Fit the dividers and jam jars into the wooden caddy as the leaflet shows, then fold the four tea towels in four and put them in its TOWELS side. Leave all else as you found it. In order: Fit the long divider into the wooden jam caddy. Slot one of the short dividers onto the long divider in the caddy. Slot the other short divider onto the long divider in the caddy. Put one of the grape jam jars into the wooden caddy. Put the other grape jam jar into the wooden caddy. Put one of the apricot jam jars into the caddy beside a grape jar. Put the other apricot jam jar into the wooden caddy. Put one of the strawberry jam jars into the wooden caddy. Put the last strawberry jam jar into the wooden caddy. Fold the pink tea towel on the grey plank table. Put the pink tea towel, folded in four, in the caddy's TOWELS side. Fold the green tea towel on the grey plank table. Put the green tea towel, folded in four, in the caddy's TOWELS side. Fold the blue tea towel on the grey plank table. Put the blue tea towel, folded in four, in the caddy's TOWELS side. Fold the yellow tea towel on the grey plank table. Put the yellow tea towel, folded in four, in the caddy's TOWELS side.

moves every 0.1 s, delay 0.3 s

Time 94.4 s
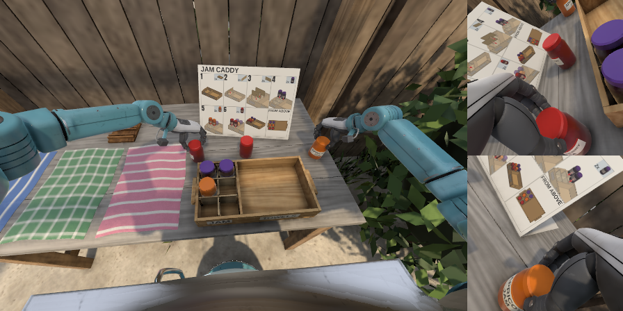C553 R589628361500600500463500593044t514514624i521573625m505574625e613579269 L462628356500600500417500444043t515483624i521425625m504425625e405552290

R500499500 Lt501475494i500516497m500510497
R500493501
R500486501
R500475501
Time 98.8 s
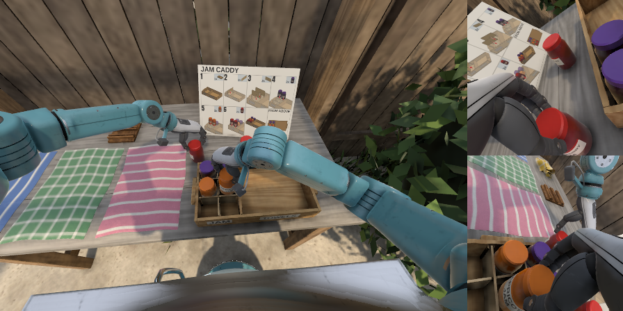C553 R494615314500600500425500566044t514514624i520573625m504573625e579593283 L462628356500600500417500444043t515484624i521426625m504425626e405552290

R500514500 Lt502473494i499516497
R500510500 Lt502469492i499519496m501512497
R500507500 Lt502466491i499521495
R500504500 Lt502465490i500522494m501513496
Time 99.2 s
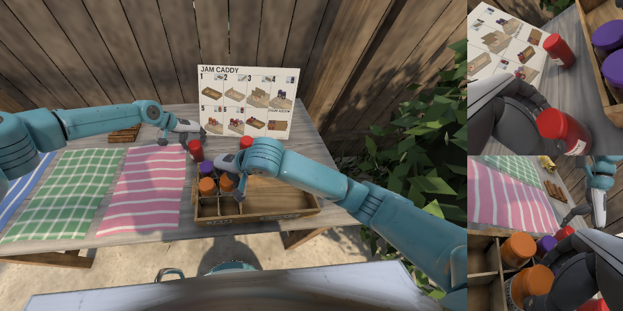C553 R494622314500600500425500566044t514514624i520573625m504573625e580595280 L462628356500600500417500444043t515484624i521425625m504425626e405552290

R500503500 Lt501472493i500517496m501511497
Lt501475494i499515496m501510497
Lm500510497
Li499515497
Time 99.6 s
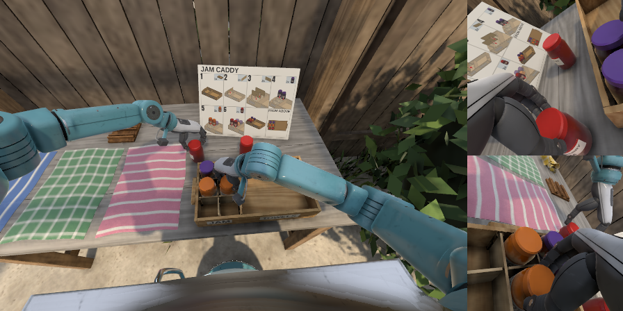C553 R494626314500600500425500566044t514514624i520573625m504573625e581596279 L462628356500600500417500444043t515483624i521425625m504425626e405552290

Lt502473494i499516497m500511497
Lt502469492i499518496m501512497
R500501500t501519497i500488498m501494498 Lt503465490i499522494m501514496
Rt501500500i500499500m500499500
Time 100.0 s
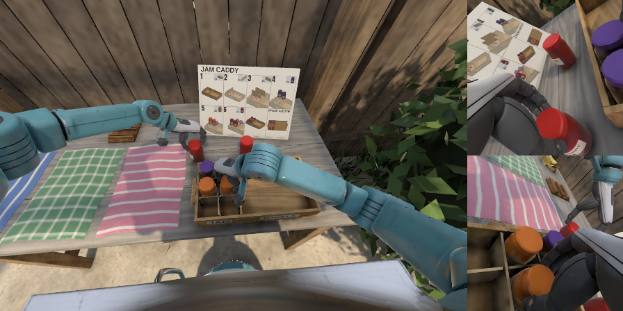C553 R494626314500600500425500566044t514514624i520573625m504573625e581596279 L462628356500600500417500444043t515484624i521425625m504425626e405552290

Rt500499500i500501500m500501500 Lt503468491i499520495m500513496
Rt500499500i500502500m500502500 Lt502475494i499515497m500510497
Rt499499500i500502500m500503500
Rt499498500i500503500m500503500
Rt500494500i500509500m500508500
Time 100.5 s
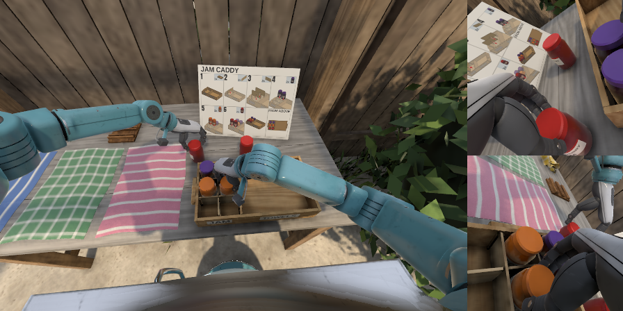C553 R494626314500600500425500566047t515512624i520574626m504574625e581596279 L462628356500600500417500444043t515484624i521426625m504425626e405552290

Rt500496500m500508500
Rt501499500 Lt502471493i499518496m501511497
Ri501502500 Lt502468491i499520495m501512496
Lt502465490i499522494m501514496
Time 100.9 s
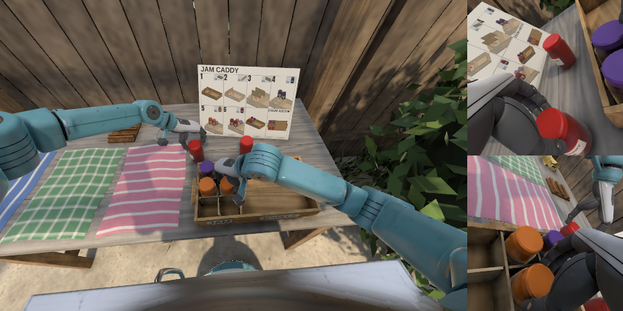C553 R494626314500600500425500566054t514510624i520578626m504578625e581596279 L462628356500600500417500444043t515484624i521425625m504425626e405552290

Rt500501500
Rt500501500
Lt502472493i499517496m500511497
Lt502475494i499515497m500510497
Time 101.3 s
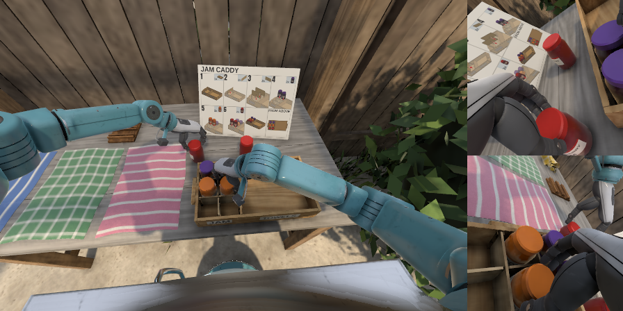C553 R494626314500600500425500566061t515508624i521584626m504584625e581596279 L462628356500600500417500444043t515483624i521426625m505425626e405552290

R500499500
R500493500
R500487501
R500479503
R502475506500501500500 Lt502471493i499518496m500511497
R506479516500504500500 Lt502468491i499520495m500512496
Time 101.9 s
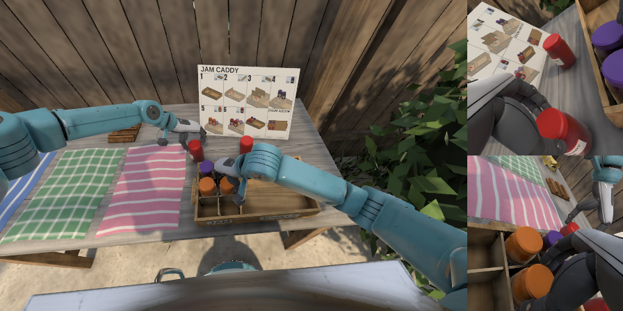C553 R494625314500600500425500566060t515509624i521584626m504584625e581596279 L462628356500600500417500444043t515484624i521425625m504425626e405552290

R511486528500508500500 Lt503465490i499522494m500513496
R514493537500510500500 Lt502468491i499520495
R516497541500511500500 Lt501475495i499515497m501510498
R516500543500511500500
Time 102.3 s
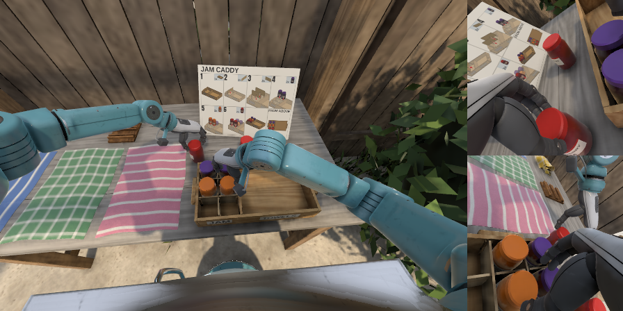C553 R495617317500600500427500568060t515509624i521584626m504584625e580593283 L462628356500600500417500444043t515484624i521426625m504425626e405552290

R516500543500511500500
R516499543501511500500
R516499543501511500500
R516499542501511500500
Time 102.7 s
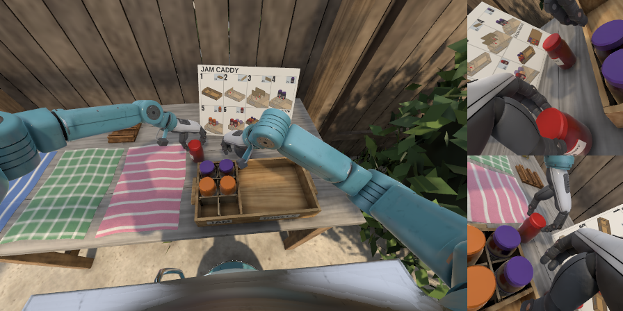C553 R502615333500600499438500578060t515509624i521584626m504584625e580589286 L462628356500600500417500444043t515484624i521426625m504425626e405552290

R516501540500511500500
R513508534500509500500 Lt502472494i499516497m500510497
R510517526501506500500 Lt502469492i499518495m500512496
R505525515501504500500 Lt503466491i499521495m500513496
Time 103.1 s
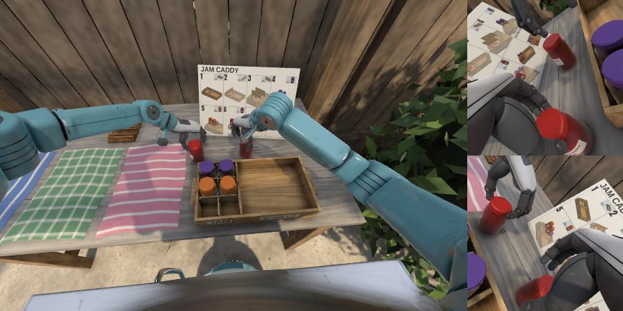C553 R508614351500600500451500587060t515509624i521584626m504584625e578586290 L462628356500600500417500444044t515484624i521426625m504425626e405552290

R502528505e499506496 Lt503465490i499522494
R500524500 Lt502471493i499517496m501511497
R501516500 Lt502473493i499516496m501510497
R500508500 Lt501474494i499515497
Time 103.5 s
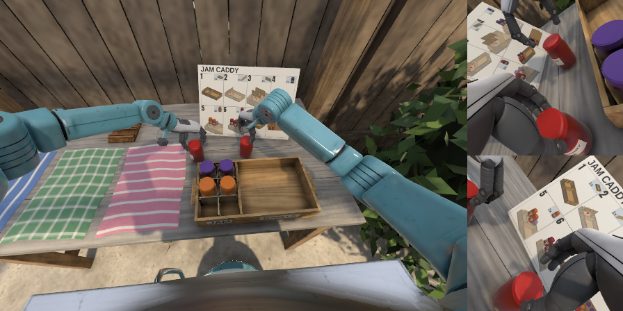C553 R513620362500600500460500592060t515509624i521584626m504584625e575585291 L462628356500600500417500444043t515484624i521426625m504425626e405552290

hold
hold
hold
Rt500505500i500496500m500495500
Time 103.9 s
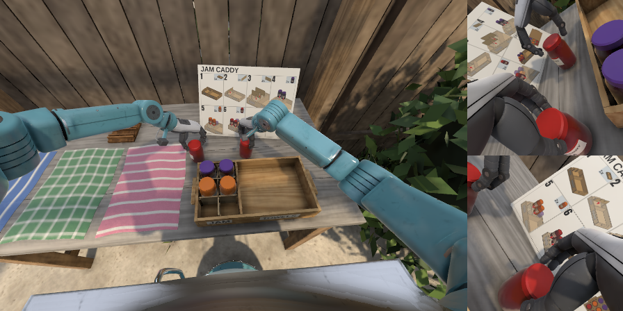C553 R513628362500600500460500592060t515509624i521584626m504584625e575587290 L462628356500600500417500444043t515484624i521426625m504425626e404552290

hold
Rt500505500m500495500
Rt500504500i500495500m500495500
Rt500504500i500494500m500495500
Rt500499500m500495500
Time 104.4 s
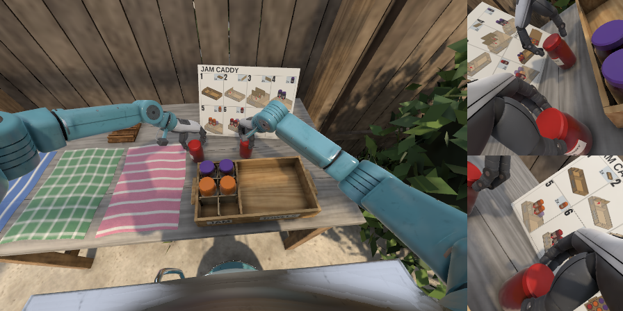C553 R513628362500600500460500592054t515512624i521581626m504581625e575587290 L462628356500600500417500444043t515484624i521426625m504425626e404552290

Ri500493500m500495500
Rt500507499i500495499m500498499
Rt501522496i499488497m500495498
Rt502534492i499482495m501492497
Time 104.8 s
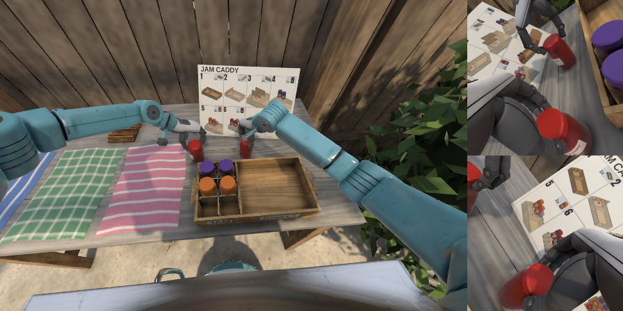C553 R513628362500600500460500592047t515514625i521576626m504576625e575587290 L462628356500600500417500444043t515484624i521426625m504425626e404552290

Rt503535491i499479494m501490497
Rt503535491i499477494m501488497
hold
hold
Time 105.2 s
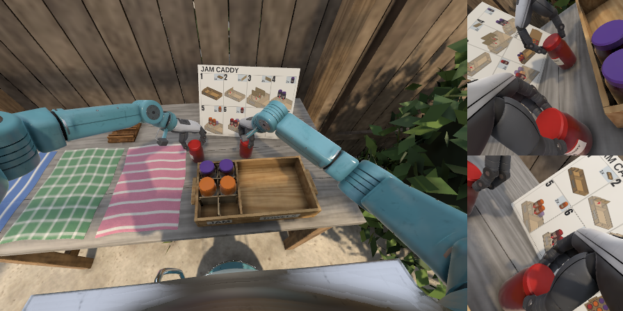C553 R513628362500600500460500592044t515516624i521574625m504575625e575587290 L462628356500600500417500444043t515484624i521426625m504425626e404552290

Rt503535490
L500499500
L500494500
L500486501
L500475501t503471493i499517496m500511497
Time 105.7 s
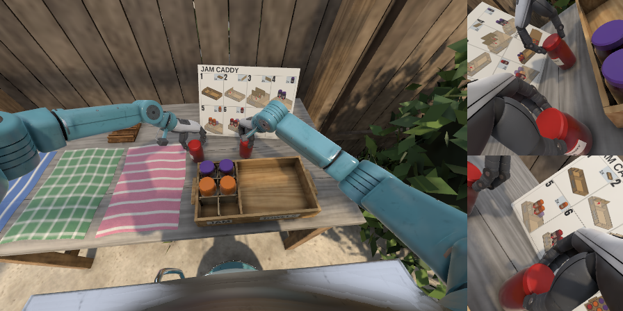C553 R513628362500600500460500592043t515516624i521574625m504575625e575587290 L462628356500600500417500444043t515484624i521426625m504425626e405552290

L501466499t503468491i499520495m500512496e493477499
L500460495t503464490i499522494m500513496e489471496
L500458489500498500500e486469493
L499459483500497500500e483468489
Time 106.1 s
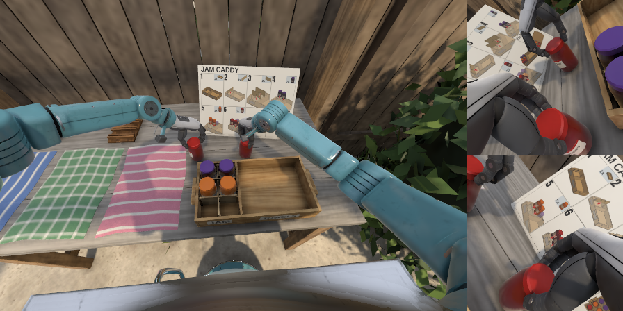C553 R513628362500600500460500592043t515517624i521574625m504575625e575587290 L462623356500600500417500444043t515484624i521426625m504425626e403549289

L500462477500496500500e483468487
L504472470500496500500e484472486
L509483464500495500500e489474488
L513492460499495500500e492476490
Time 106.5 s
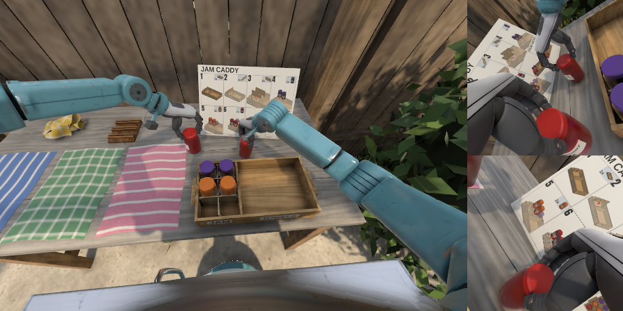C553 R513628362500600500460500592043t515517624i521574625m504575625e575587290 L462607352500600500418500442043t515483624i522426625m504425626e398537287

L515495458499494500500e495480491
L515498456499494500500
L515498456499494500500
L516497457499495500500
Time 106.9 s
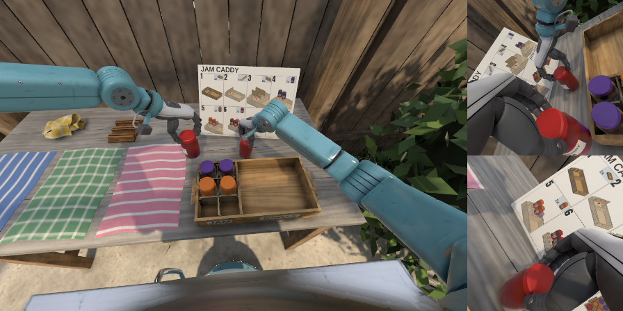C553 R513628362500600500460500592043t515517624i521574625m504575625e575587290 L465598338500600501422500437043t515483624i522426625m504425626e392525281

L516497457500495499500
L516498457500494499500
L515499457500494500500
Re500500500 L515502460499496500500e509507510
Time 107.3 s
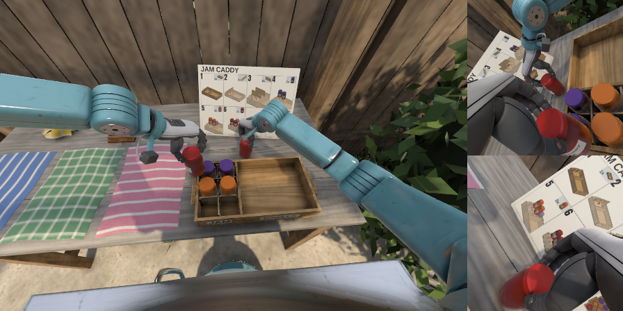C553 R513628362500600500460500592043t515517624i521574625m504575625e575587290 L471597320499600500427500431043t515483624i522426625m504425626e390523279

Re500500500 L515508464499497500500e512510513
L510516476e512515512
L505522488e507521508
L501521496e504519504
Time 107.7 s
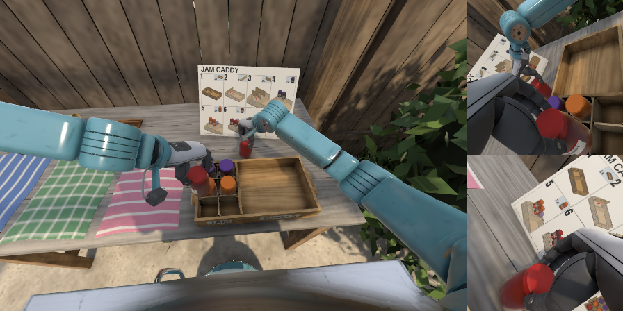C553 R513628362500600500460500592043t515517624i521574625m504575625e575587290 L477598302500600501433500426043t515483624i522426625m504425626e391526280

L501516499e503512503
L500511500e503507502
L500508501
L500507500
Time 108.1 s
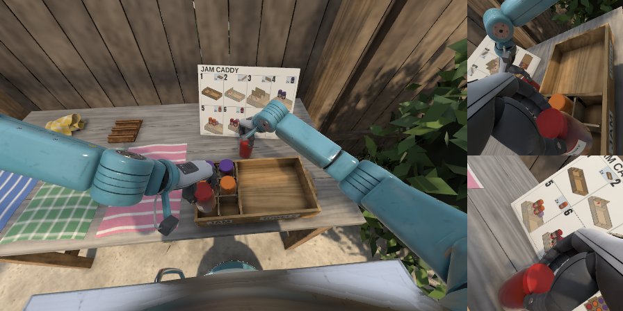C553 R513628362500600500460500592043t515517624i521574625m504575625e575587290 L480606296500600500434500425043t515483624i522426625m504425626e394534284

L500507500
L500509500
L500510500
L500513500
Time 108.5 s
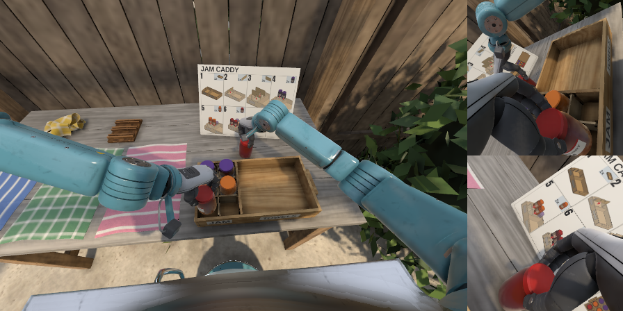C553 R513627362500600500460500592043t516517624i521574625m504575625e575587290 L480609296500600500434500425043t515483624i522426625m504425626e395536285

L500516500
L500517500
L500517500
L500515500e503511500
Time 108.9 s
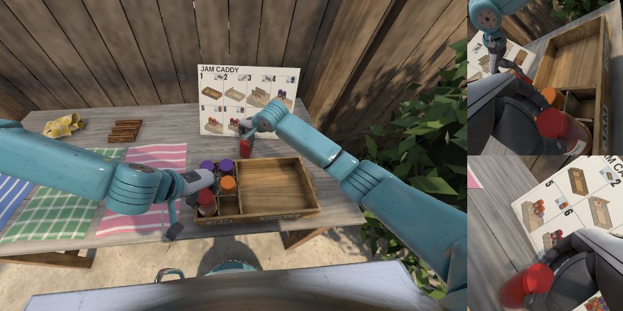C553 R513627362500600500460500592043t516517624i521574625m504575625e575587290 L480614296500600500434500425043t515483624i522426625m504425626e395540285

L500514499e503509500
L500510500e502507500
L500507500e502505500
L501504500
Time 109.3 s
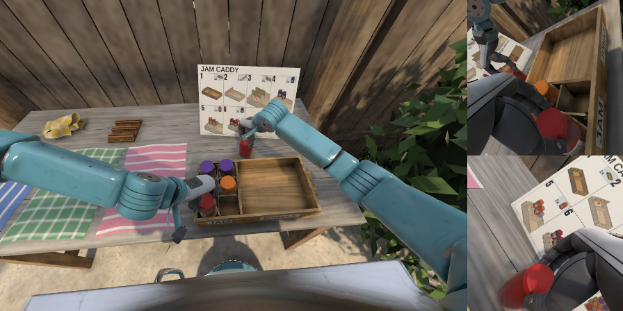C553 R513627362500600500460500592043t516517624i521574625m504575625e575587290 L480622296500600500434500425043t515483624i522426625m504425626e395546285

L501503500
hold
hold
hold
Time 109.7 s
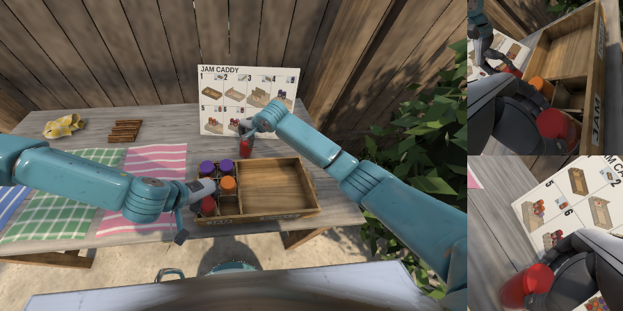C553 R513628362500600500460500592043t516517624i521574625m504575625e575587290 L480625296500600500434500425043t515483624i522426625m504425626e396549285

L499500500t501482497i499511498m501507499
Lt499500500i500501500m500501500
L500501500t500501500i500499500m500499500
Lt500501500i500498500m500498500
Lt500501500i500498500m500498500
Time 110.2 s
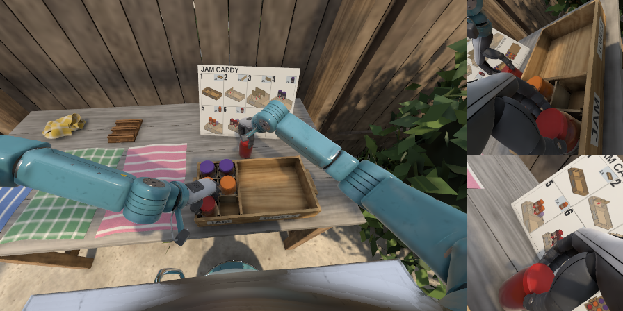C553 R513628362500600500460500592043t516517624i521574625m504575625e575587290 L480626296500600500434500425044t515484625i522426625m504425626e396549285

Lt500502500i500497500m500497500
Lt500507500i500492500m500492500
hold
Lt500503500i499495500
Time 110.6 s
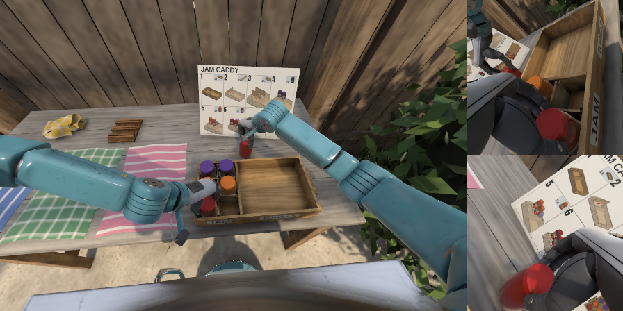C553 R513628362500600500460500592043t516517624i521574625m504575625e575587290 L480626296500600500434500425049t515487625i522423626m504423626e396549285

hold
hold
Lt500499500
hold
hold
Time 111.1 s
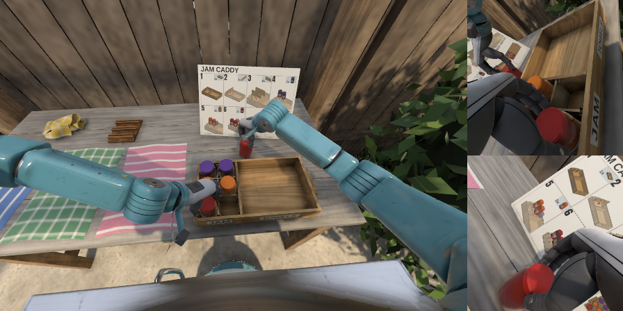C553 R513628362500600500460500592043t516517624i521574625m504575625e575587290 L480626296500600500434500425061t515491625i521416626m504415626e396549285

L500494500m500500499
L500487500
L499480501500499500500
L497476502500498500500
L491478508500495500500e493481496
L485484514500491500500e489484493
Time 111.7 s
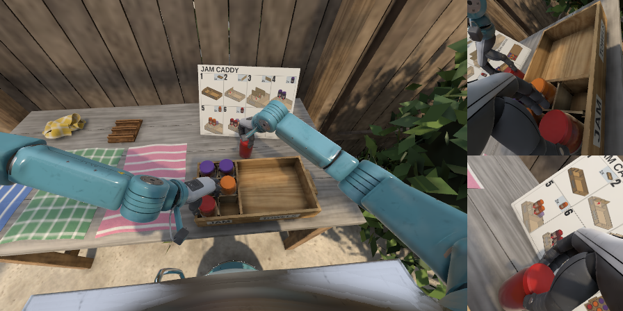C553 R513628362500600500460500592043t516517624i521574625m504575625e575587290 L480623296500600500434500425060t515491625i521416626m504415625e396548285

L479491519500487500500e486492489
L475495521501485500500e485496487
L473497522501484500500e487495488
L473498522500484500500e487497488
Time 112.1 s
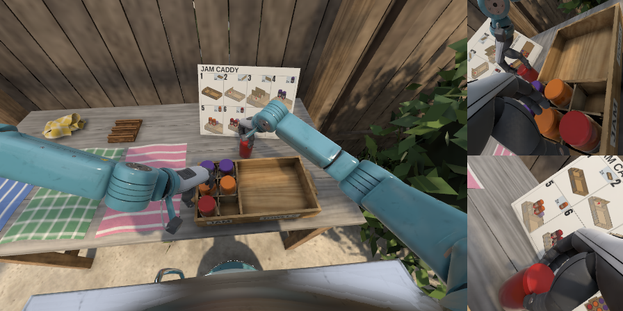C553 R513627362500600500460500592043t516517624i521574625m504575625e575587290 L475614300500600500441500419060t515491625i521416626m504415625e392541283

L474497523500484500500e489499489
L474497523501484500500e492498491
L474497523501484500500
L474498523500484500500
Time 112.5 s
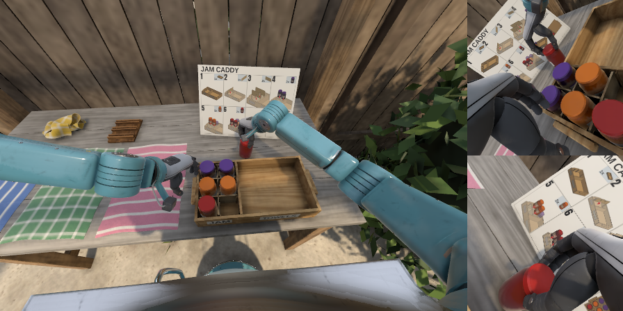C553 R513628362500600500460500592043t516517624i521574625m504575625e575587290 L464613309500600500461501408060t515491625i521416626m504415625e387539278

L474498523500484500500
L474497522500485501500
L476498520501486501500
L481498517501488500500
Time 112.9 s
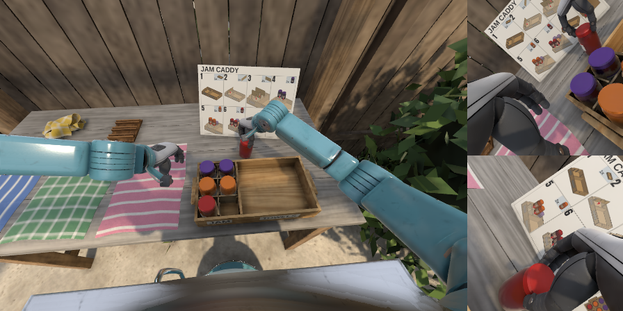C553 R513628362500600500460500592043t516517624i521574625m504575625e575587290 L453612319501600501484501401060t515491625i521416626m504415625e383538274

L486499512500491500500
L491499508500494500500
L495499504
hold
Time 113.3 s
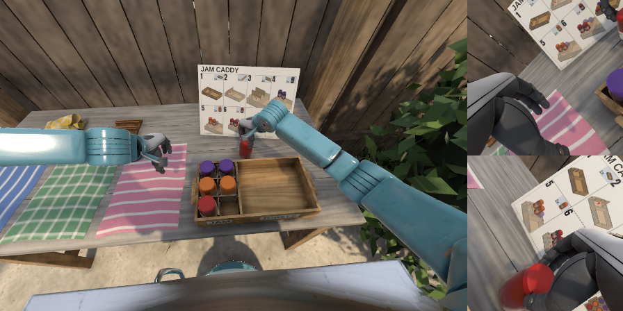C553 R513628362500600500460500592043t516517624i521574625m504575625e575587290 L444611326500600502502502400060t515491625i521416626m504415625e382538272

L500500500
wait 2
R500495500
R500487500
R499476501
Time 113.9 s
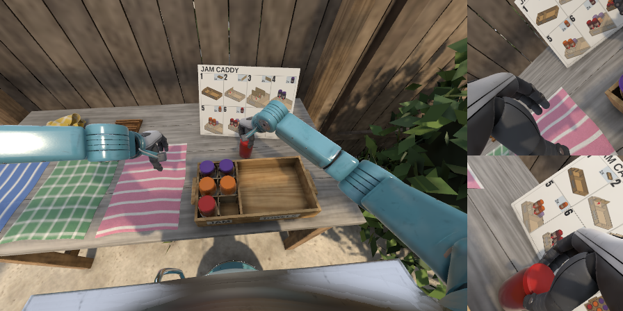C553 R513628362500600500460500592043t516517624i521574625m504575625e575587290 L442611328500600502506502400060t515491625i521416626m504415625e381538272

R499469499
R500462495500499500500
R502461489500498499500
R503463481500496499500
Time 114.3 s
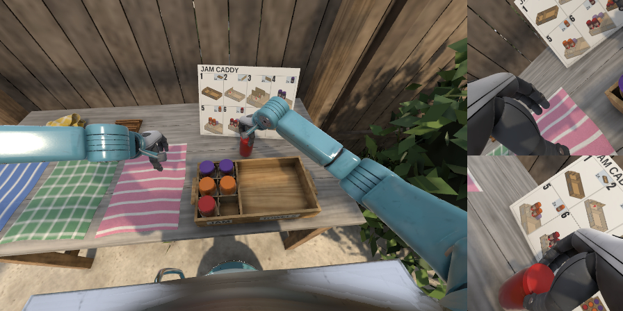C553 R513623362500600500460500592043t515517624i521574625m504575625e576586291 L442611328500600502506502400060t515491625i521416626m504415625e381538272

R502468473500495500500
R500475467500494500500
R497483463499493500500
R495490460499492500500
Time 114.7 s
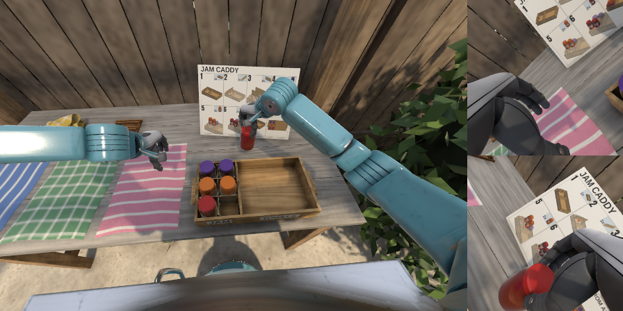C553 R513608357500600500457500590043t515517624i521574625m504575625e579582293 L442611328500600502506502400060t515491625i521416626m504415625e381538272

R493495459499491500500
R492497458499491500500e509504493
R491497457499491500500
R491496457500491500500
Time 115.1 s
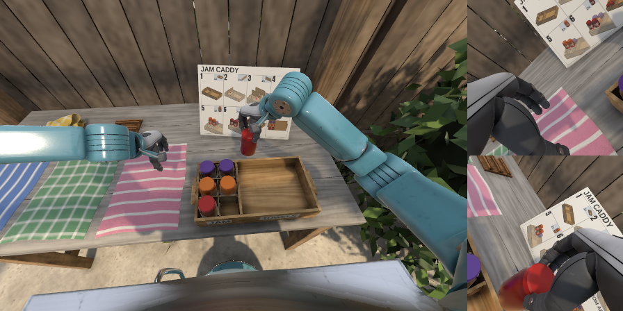C553 R512600343500600500449500586043t515517624i521574625m504575625e584582290 L442611328500600502506502400060t515491625i521416626m504415625e381538272

R491496457500491500500
R492496458499491500500
R491496459499491500500
R487497460499492500500
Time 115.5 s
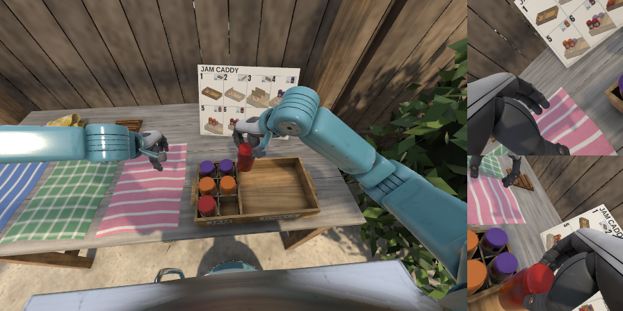C553 R509599325500600500438500579043t515517624i521574625m504575625e586585287 L442611328500600502506502400060t515491625i521416626m504415625e381538272

R482498463500493500500
R477501469500495500500
R477506475500497500500
R484514484499498500500
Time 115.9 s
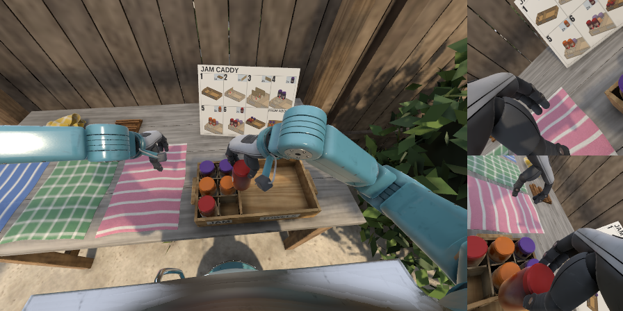C553 R505598308500600500429500570043t515517624i521574625m504575625e585587286 L442611328500600502506502400060t515491625i521416626m504415625e381538272

R492520492
R498520498
R500515500
R500510500
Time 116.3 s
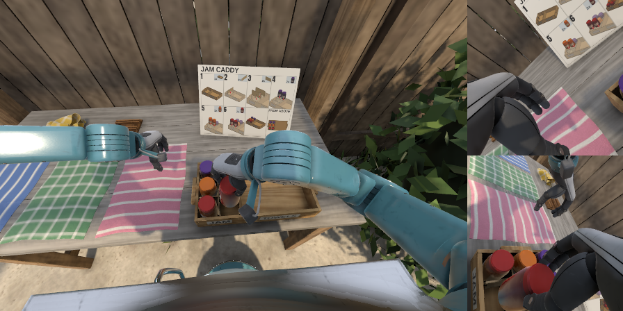C553 R497601297500600500425500566043t515517624i521574625m504575625e577591286 L442611328500600502506502400060t515491625i521416626m504415625e381538272

R500508500
R500507500
R500507500
R500508500
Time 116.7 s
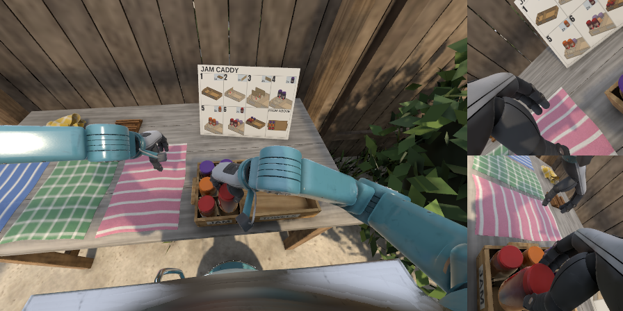C553 R496608297500600500425500566043t515517624i521574625m504575625e579594282 L442611328500600502506502400060t515491625i521416626m504415625e381538272

R500511500
R500514500
R500516500
R500516500
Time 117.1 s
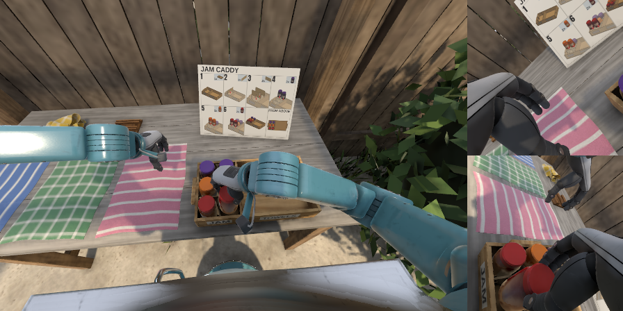C553 R496612297500600500425500566043t515517624i521574625m504575625e580595280 L442611328500600502506502400060t515491625i521416626m504415625e381538272

R500516499
R500516499
R500514500
R500510500
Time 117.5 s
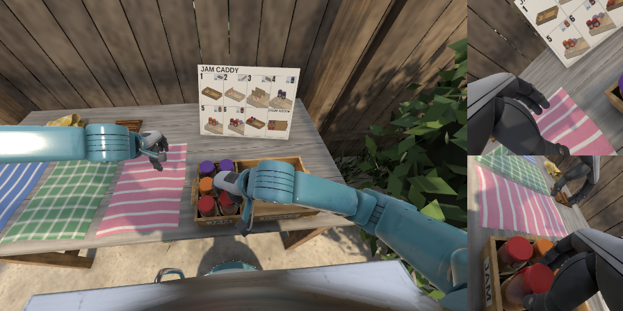C553 R496618297500600500425500566043t515517624i521574625m504575625e582596277 L442611328500600502506502400060t515491625i521416626m504415625e381538272

R500507500
R500505500t504535490m500487496
R500503500
hold
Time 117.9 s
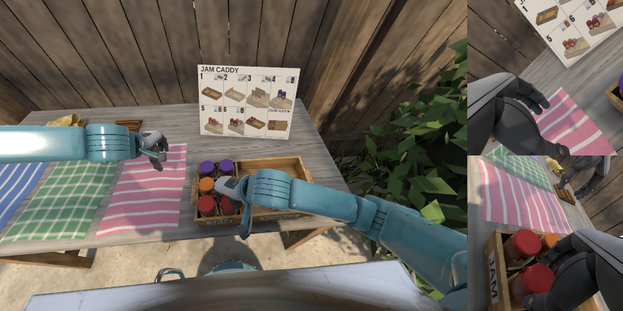C553 R496624297500600500425500566043t515517624i521574625m504575625e584598274 L442611328500600502506502400060t515491625i521416626m504415625e381538272

hold
R500501500t501518497i500488498m500494499
Rt499500500i501500500m501500500
Rt500499500i500501500m500501500
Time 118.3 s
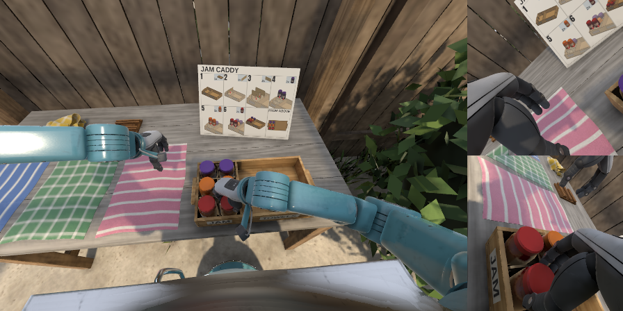C553 R496626297500600500425500566043t516516624i521574625m504574625e584598274 L442611328500600502506502400060t515491625i521416626m504415625e381538272

R501500500t500499500i499501500m500502500
Rt500499500i499502500m500502500
Rt500498500i500502500m500503500
Rt499493500i500508500m500508500
